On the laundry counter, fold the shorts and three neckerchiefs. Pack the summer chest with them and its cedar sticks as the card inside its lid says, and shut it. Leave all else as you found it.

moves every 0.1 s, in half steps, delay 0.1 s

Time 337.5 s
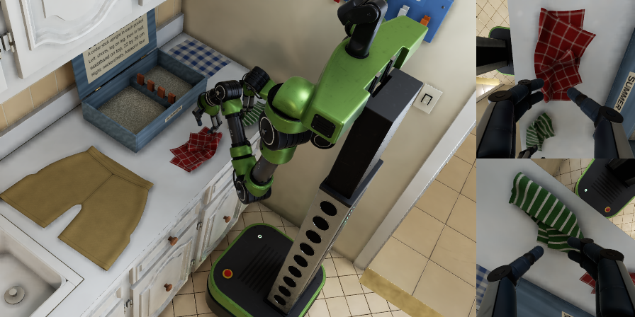C550 R570861627500600507513507401037t500472646i512527647m488527647e645846580 L532855583502600498417503556036t500527646i512474647m488474647e572845506

R565494581490472499500m500501500 L581518584503506500500
R567496585493472499500t500499500i500501500 L578518584503506500500
R560498574496476499500 L578520584501508498500
R549498559497482500500 L576518583500508500500
R531500535 L567514569
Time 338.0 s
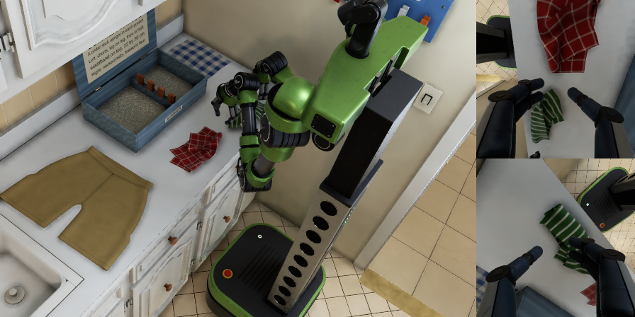C550 R584860643500600501532501405039t500471646i512528647m488528647e647846577 L549858601502600498420502560036t500527646i512474647m488474647e574842516

R514500515500496500500 L550512552500504500500
R503502503 L530508529
L514504512501502498500
hold
hold
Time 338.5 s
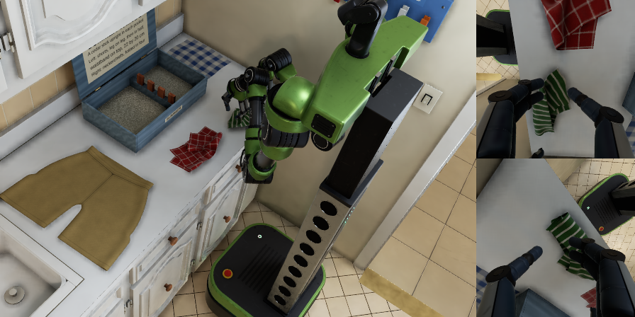C550 R585860645500600500534501406039t500471646i512528647m488528647e647846577 L556860609502600498421503562036t500527646i512474647m488474647e575841521

hold
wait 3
L498502499
hold
hold
hold
